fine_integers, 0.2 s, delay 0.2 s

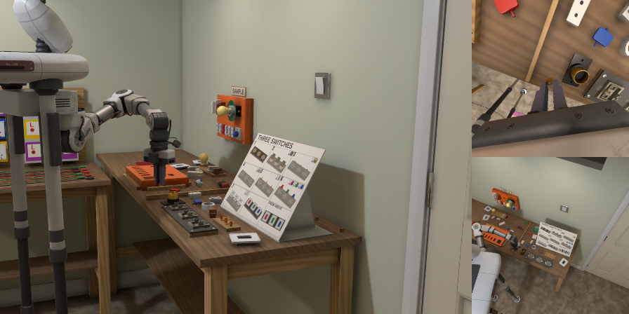R 490 -221 931, 1 0 -100, 30 -95 0, 11. Base. Camera -575 -1770 1348, 67 72 -17, 73 -68 1
48989,-22074,93071,-31022,-4729,-110,1111,0,0,0

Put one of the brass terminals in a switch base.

47189,-32415,92905,-31275,2333,-95,871,-5,1,1
